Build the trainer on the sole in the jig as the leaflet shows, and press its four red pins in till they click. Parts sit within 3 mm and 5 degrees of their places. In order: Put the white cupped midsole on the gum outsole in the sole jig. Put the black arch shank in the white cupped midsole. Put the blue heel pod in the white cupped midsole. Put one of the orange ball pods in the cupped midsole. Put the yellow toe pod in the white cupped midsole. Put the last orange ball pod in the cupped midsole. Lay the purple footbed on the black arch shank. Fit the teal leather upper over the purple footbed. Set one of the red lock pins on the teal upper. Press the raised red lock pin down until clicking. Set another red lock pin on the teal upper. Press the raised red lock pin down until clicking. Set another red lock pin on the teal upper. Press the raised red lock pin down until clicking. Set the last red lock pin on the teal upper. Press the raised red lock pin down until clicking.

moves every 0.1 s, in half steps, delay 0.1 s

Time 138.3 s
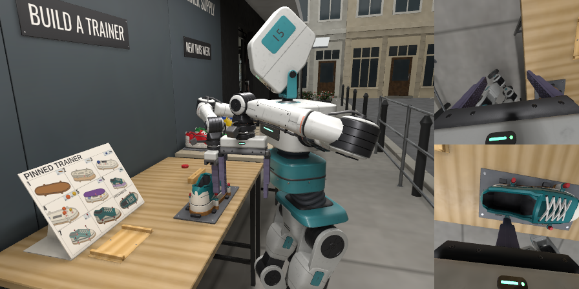C513 R497614519500600499530501595000e486537593 L519588452500600499404500529115e575537406

R502538501
R500536500
R500532500
R500534500
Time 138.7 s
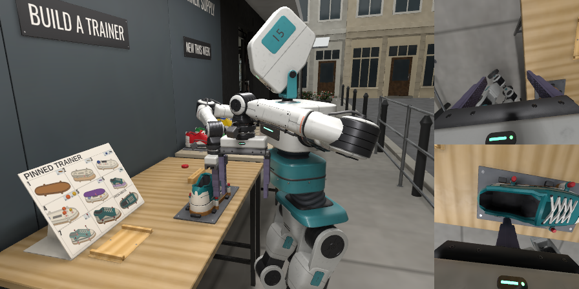C513 R497618519500600499530501595000e485539593 L520588452500600499404500529115e575537406

hold
R500534500
hold
hold
R499514502
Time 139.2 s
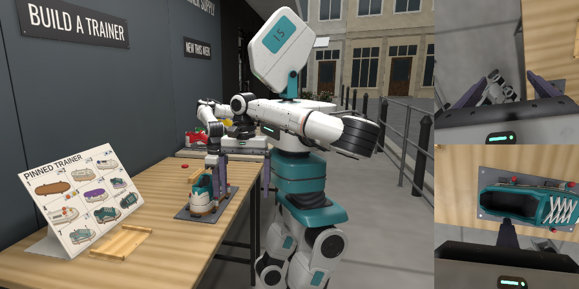C513 R497618519499600500530501595000e485539592 L520588452500600499404500529115e575537406

R499490502e502486505
R500452500
R501416503
R500406513
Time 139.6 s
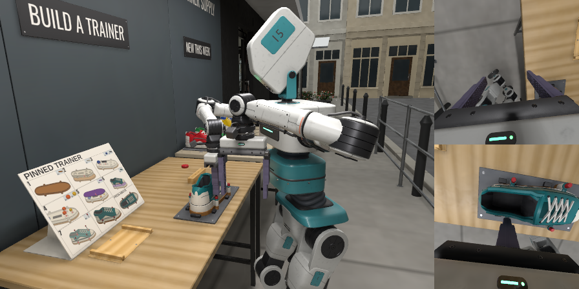C513 R497610519500600500530500595000e487533594 L519588452500600499404501529115e575537406

R497414530
R496434556
R495452580500500500540
R495466593500500500540
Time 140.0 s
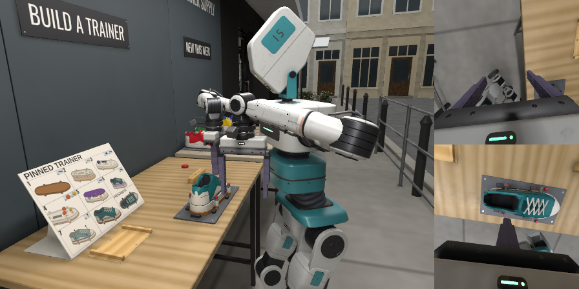C513 R497593529500600499530501595000e489526607 L519588452500600500404500529115e575537406

R494474597501500498540
R494480597503500499540e526496594
R494482597503500499540
R494484597503500499540
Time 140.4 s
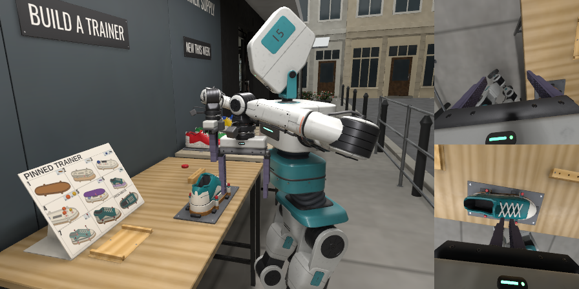C513 R496588550500600499530501596036e494526628 L519588452500600500404500529115e575537406

R495486599503500499536
R493488599
R494490597500502500500
R495496593e560520578
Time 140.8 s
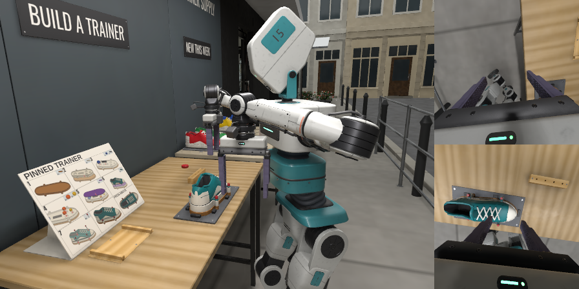C513 R494584572500600499530501595080e505531649 L519588452500600500404500529115e575537406

R494502586
R495508562
R498514537
R499510517
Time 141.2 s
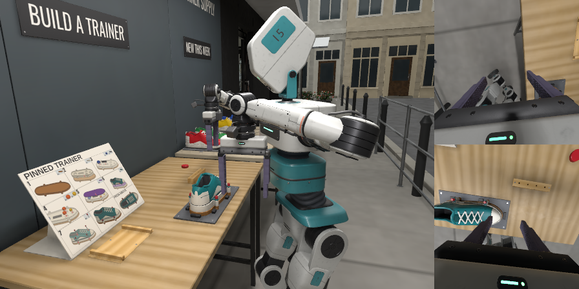C513 R493585588500600498530501595080e515536659 L519588452500600500404500529115e575537406

hold
hold
hold
hold
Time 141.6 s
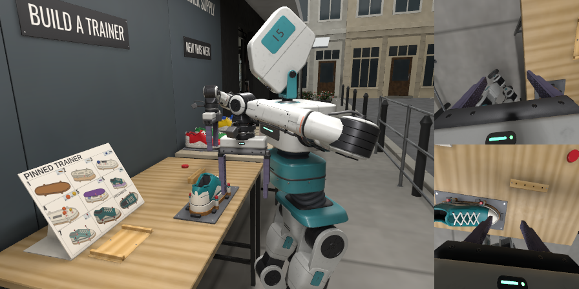C513 R493586590500600499530501595080e515536660 L519588452500600499404501529115e575537406

hold
hold
hold
hold
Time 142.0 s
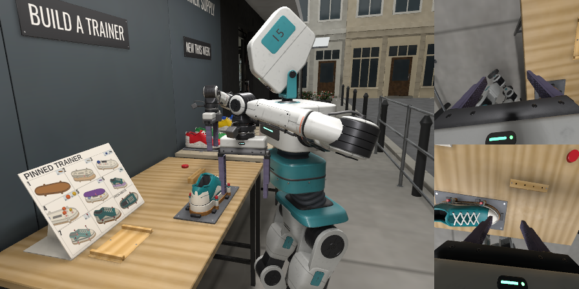C513 R493586590500600499531501595080e515536660 L519588452500600499404501529115e575537406

hold
hold
hold
hold
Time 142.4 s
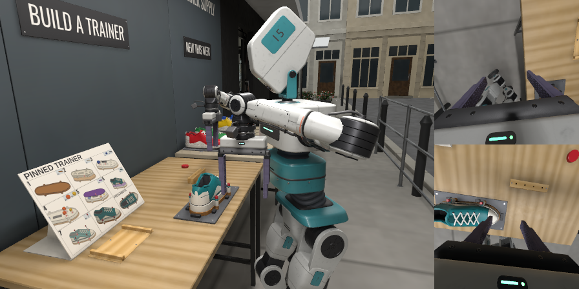C513 R493586590500600499531501595080e515536660 L519588452500600499404501529115e575537406

done
